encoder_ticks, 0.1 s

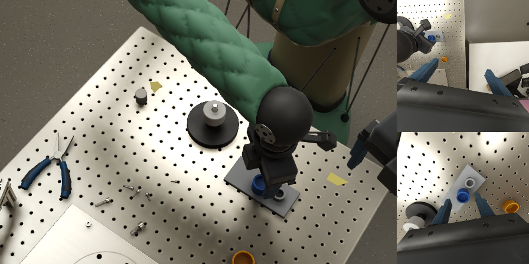R joints 117 -8 -100 95 -64 75 -58, 527 365 935, 0 0 -100, 42 91 0, 55. L joints 9 117 15 110 124 -102 25, 525 552 1194, 0 0 -100, 0 100 0, 110. Torso joints 479. Camera 953 623 1929, -35 -35 -87, -76 64 5
3377,1955,908,3126,1318,2899,1388,55,2153,3377,2221,3298,3457,887,2333,110,479

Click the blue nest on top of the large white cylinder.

3374,1954,906,3127,1315,2897,1388,55,2153,3377,2221,3298,3457,887,2333,110,479
